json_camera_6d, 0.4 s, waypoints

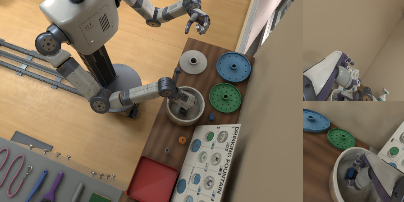R 186 1 1188, 10 20 98, 92 36 -17, 31, tips 15 15 124, 15 79 126, 6 44 74, -10 40 65, -22 39 59. L 185 -303 982, -46 84 -31, -79 -22 57, 33, tips 15 -14 124, 15 -80 125, 6 -44 74, -10 -40 66, -21 -39 60. Base. Camera 1177, -4 -34 -94
{"right": {"position": [0.186, 0.001, 1.188], "rotation": [0.388, -0.910, 0.144, 0.916, 0.364, -0.168], "gripper": 0.031, "thumb": [0.015, 0.015, 0.124], "index": [0.015, 0.079, 0.126], "middle": [0.006, 0.044, 0.074], "ring": [-0.010, 0.040, 0.065], "little": [-0.022, 0.039, 0.059]}, "left": {"position": [0.185, -0.303, 0.982], "rotation": [-0.413, -0.503, -0.759, -0.788, -0.221, 0.575], "gripper": 0.033, "thumb": [0.015, -0.014, 0.124], "index": [0.015, -0.080, 0.125], "middle": [0.006, -0.044, 0.074], "ring": [-0.010, -0.040, 0.066], "little": [-0.021, -0.039, 0.060]}, "base": [0.000, 0.000, 0.000]}

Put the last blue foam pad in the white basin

{"right": {"position": [0.145, 0.054, 1.099], "rotation": [0.607, -0.789, -0.093, 0.733, 0.601, -0.319], "gripper": 0.031, "thumb": [0.015, 0.015, 0.124], "index": [0.015, 0.079, 0.126], "middle": [0.006, 0.044, 0.074], "ring": [-0.010, 0.040, 0.066], "little": [-0.022, 0.039, 0.059]}, "left": {"position": [0.216, -0.217, 1.014], "rotation": [-0.676, -0.312, -0.667, -0.557, -0.375, 0.740], "gripper": 0.033, "thumb": [0.015, -0.014, 0.124], "index": [0.015, -0.079, 0.125], "middle": [0.006, -0.044, 0.075], "ring": [-0.010, -0.040, 0.066], "little": [-0.021, -0.039, 0.059]}, "base": [0.000, 0.000, 0.000]}
